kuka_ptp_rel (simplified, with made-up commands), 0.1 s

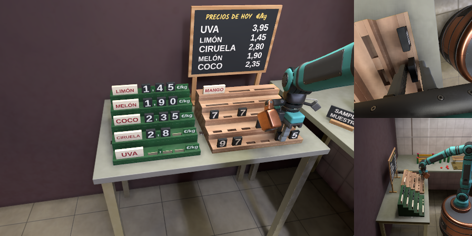R joints -7 -2 124 0 58 -108, 575 63 -5, 0 -1 -100, -91 -42 1, 26. Camera -169 280 526, 80 20 -57, 25 -97 2

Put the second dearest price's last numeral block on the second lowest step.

GRIP(0.0)
